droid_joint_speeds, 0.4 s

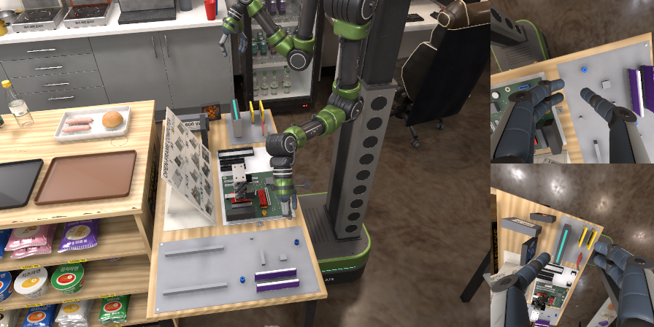R joints 27 -2 142 32 -109 148, 392 -316 345, 0 0 -100, -91 -41 0, 65, tips 0 -42 145, 12 40 146, -12 40 146. L joints 38 -14 114 -28 -73 -150, 289 473 133, -20 2 -98, 33 94 -4, 24, tips 0 21 146, 12 -20 147, -12 -20 147. Torso joints 767. Base. Camera 493 1291 1068, -6 -75 -65, -99 11 -4

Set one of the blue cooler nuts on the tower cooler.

[0.00, 0.00, 0.00, 0.00, 0.00, 0.00, 0.48, 0.000, 0.000, 0.000, 0.000, 0.000, 0.000, 0.000, 0.000, 0.000, 0.11, 0.20, -0.63, -0.32, 0.12, 0.64, 0.81, 0.000, 0.000, 0.000, 0.000, 0.000, 0.000, 0.000, 0.000, 0.000, 0.000, 0.000, 0.000, 0.000]
